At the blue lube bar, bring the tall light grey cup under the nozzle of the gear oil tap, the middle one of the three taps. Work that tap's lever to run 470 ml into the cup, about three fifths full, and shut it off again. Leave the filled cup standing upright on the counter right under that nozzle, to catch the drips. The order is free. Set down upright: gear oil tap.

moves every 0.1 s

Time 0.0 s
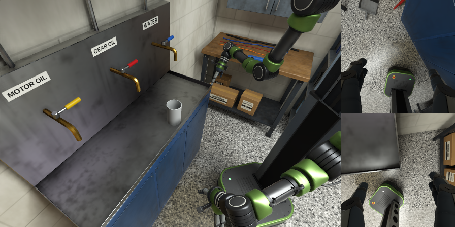C545 R582699540487599505555503583126t500425646i512574647m488574647e627637471 L535699314489599505465492593126t500575645i512426647m488426647e625632329

R501499500t500501500i500499500m500499500 L501499500
R499498497502498501500t500503501i500498501m500498501
R496496493506494502500t500512504i500491503m500491503
R493494487510488504500t500504501i500497501m500497501
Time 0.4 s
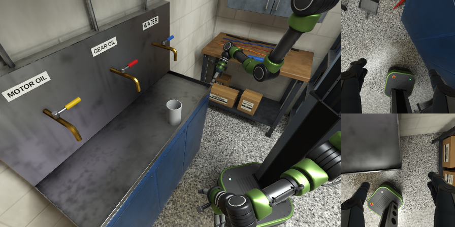C545 R581698539485599509552500585121t500431648i512569648m488569648e627637470 L535698314489599505465492593126t500575645i512426647m488426647e625632329

R490491482514483505500t500511503i500491502m500491502 L501500499
R486489476517478506500t500496497i500502498m500502498
R484487473520474506500t500502500i500498500m500498500
R482486471521471506500t500494498i500505498m500505498
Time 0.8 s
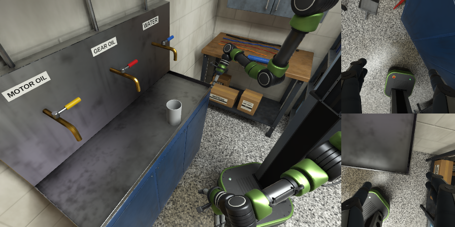C545 R575694532475594524528484595117t500433647i512567648m488567648e630639459 L535699314489599505465492593126t500575645i512426647m488426647e625632329

R481486471521469505500t500496499
R480487472521467504500t500495498
R480488473521466503500
R480490474520466501500t500499499
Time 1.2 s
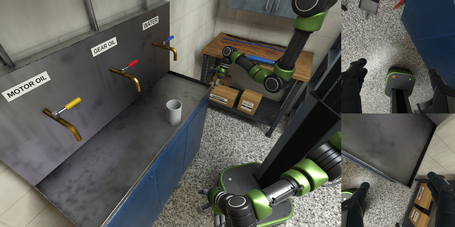C545 R568690523460585534492460591125t500428646i512570647m488570647e636639449 L535699314489599505465492593126t500575645i512426647m488426647e625632329

R481491475520466500500
R480492475519465500500
R480493476519465500500
R480493476518465499500
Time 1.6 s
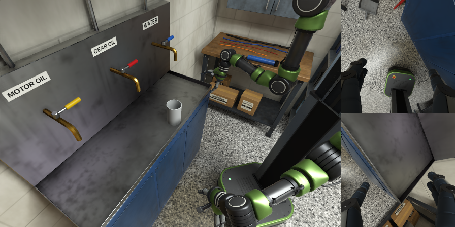C545 R560687514446577533458441569125t500428645i512570647m488570647e640639445 L535699314489599505465492593126t500575645i512426647m488426647e625632329

R480494477518465499500
R479494477518465499500
R479494477518464499500
R479494477517464499500
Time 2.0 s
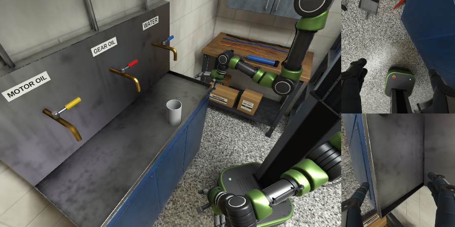C545 R552685506435572524435431532125t500428645i512570647m488570647e643638444 L535699314489599505465492593126t500575645i512426647m488426647e625632329

R479493477517464498500
R479493477517465499500
R479492477518465499500
R480492476517465499500
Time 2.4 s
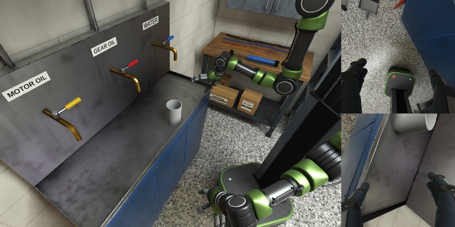C545 R544683498429570510429431488125t500428645i512570647m488570647e644638445 L535699314489599505465492593126t500575645i512426647m488426647e625632329

R479491476517464499500
R479491476517464499500
R479491476518464500500
R479490476518465500500
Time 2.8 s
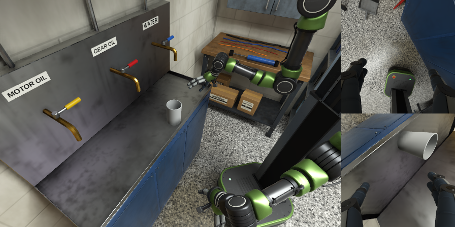C545 R536680489430571494443439445125t500428645i512570647m488570647e644638447 L535699314489599505465492593126t500575645i512426647m488426647e625632329

R479490476518465500500
R479489476518465500500
R479489476519465500500
R479489476519465500500
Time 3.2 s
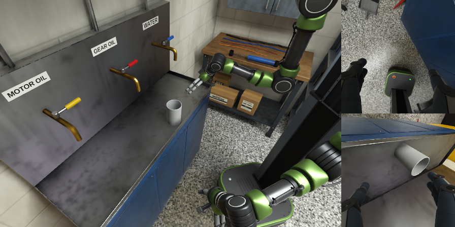C545 R529676481436574481472455415125t500428645i512570647m488570647e642639449 L535699314489599505465492593126t500575645i512426647m488426647e625632329

R478490476519465500500
R478491477519466500500
R478492477519467500500
R479493479519470500500
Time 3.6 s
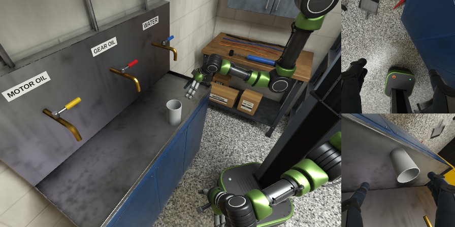C545 R521674472445580475510476403125t500428645i512570647m488570647e637639451 L535699314489599505465492593126t500575645i512426647m488426647e625632329

R480494481518473500500
R483495483515477500500
R485496486513480500500
R488497488511483500500
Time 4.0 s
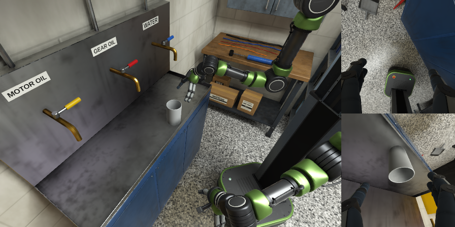C545 R515672467453585476536494407125t500428645i512570647m488570647e632639452 L535699314489599505465492593126t500575645i512426647m488426647e625632329

R490498490509487500500
R494499494506491500500
R497499497
R500499499
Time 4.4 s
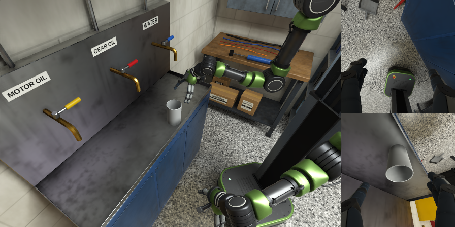C545 R512672465456587477545500411125t500428645i512570647m488570647e630639452 L535699314489599505465492593126t500575645i512426647m488426647e626632329

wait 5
R502499501
hold
hold
hold
R501500499t500501500
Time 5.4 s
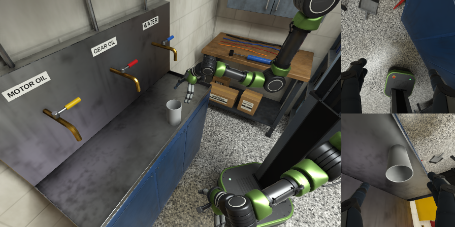C545 R513672465456587477545500411125t500428645i512570647m488570647e630639452 L535699314489599505465492593126t500575645i512426647m488426647e626632329

R499508498t500503501i500499500m500499500
R496518495t500509503i500494502m500494502
R491529493t500503501i500499500m500499500
R488535491t500509502i500494502m500494502
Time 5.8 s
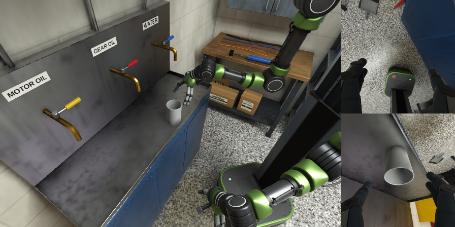C545 R511677463456587477545500411116t500434647i512567648m488567648e630639452 L535699314489599505465492593126t500575645i512426647m488426647e626632329

R486537491t500513502i500490502m500490502
R485534491t500499500i500501500m500501500
R486529493t500502500i500498500m500498500
R489524494t500489497i500506497m500506497
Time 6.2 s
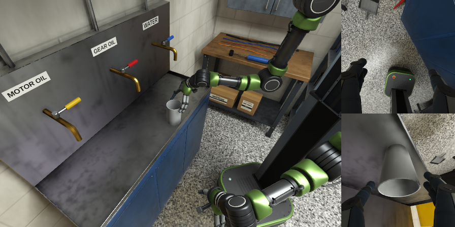C545 R506690461456587477545500411109t500438648i512564649m488564649e625639452 L535699314489599505465492593126t500575645i512426647m488426647e626632329

R492517495i500504498m500504498
R495512496
R497506498
hold
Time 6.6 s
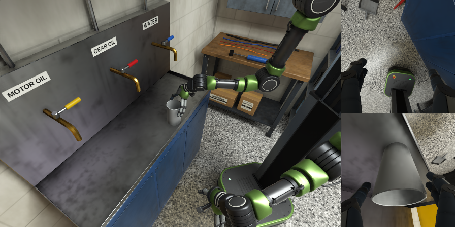C545 R503695459456587477545500411119t500431646i512568647m488568647e622638452 L535699314489599505465492593126t500575645i512426647m488426647e626632329

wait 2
Rt500504500i500496500m500496500
hold
Rt500504500i500496500m500496500
Rt500504500i500496500m500496500
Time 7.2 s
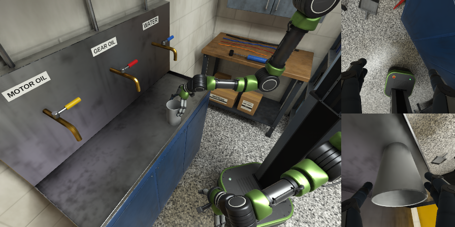C545 R503695459456587477545500411108t500437646i512562647m488562647e622638452 L535699314489599505465492593126t500575645i512426647m488426647e626632329

Rt500504500i500496500m500496500
Rt500504500i500496500m500496500
Rt500504500i500496500m500496500
Rt500504500i500496500m500496500
Rt500504500i500496500m500496500
Rt500504500i500496500m500496500
Rt500504500i500496500m500496500
Rt500504500i500496500m500496500
Rt500504500i500496500m500496500
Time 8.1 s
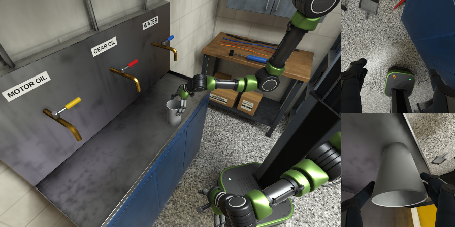C545 R503695459456587477545500411090t500446646i512553647m488553647e622638452 L535699314489599505465492593126t500575645i512426647m488426647e626632329

Rt500504500i500496500m500496500
Rt500499500i500495500m500495500
Rt500502500i500499500m500499500
Rt500507500i500495500m500495500
Rt500515500i500493500m500492500
R501498500t500516500i500490500m500490500
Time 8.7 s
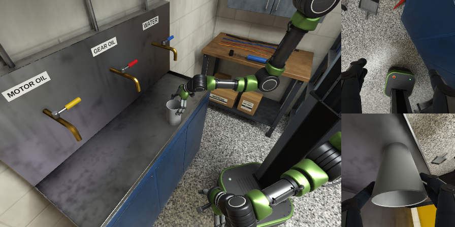C545 R503695459456587477545500411086t500448645i512551647m488552647e622638452 L535699314489599505465492593126t500575645i512426647m488426647e626632329

R501493500t500516500i500488500m500488500
R499487500501499500500
R488485497
R475487494500498500500
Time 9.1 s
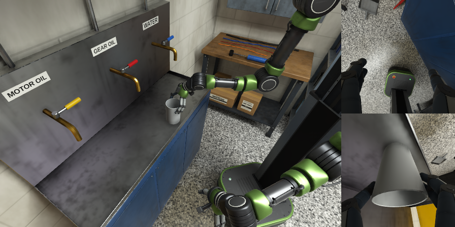C545 R501692459456587477546500411086t500449645i512551647m488552647e621638452 L535698314489599505465492593126t500575645i512426647m488426647e626632329

R460492490500498500500
R448495487500498500500
R440497484500497501500
R436498483500497501500
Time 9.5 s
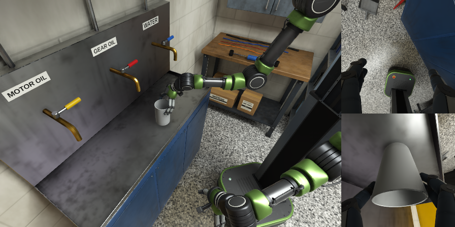C545 R483691454457587476549500413086t500449645i512551647m488552647e605634452 L535699314489599505465492593126t500575645i512426647m488426647e626632329

R438499484500497500500
R443498485500497500500
R450498487
R457499489500498501500
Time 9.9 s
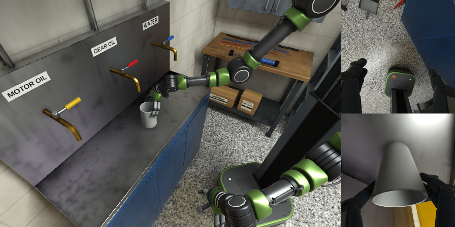C545 R462691449457587475552500414086t500449645i512551647m488552647e582624451 L535699314489599505465492593126t500575645i512426647m488426647e626632330

R467503492
R478508494
R489511497
R497511499
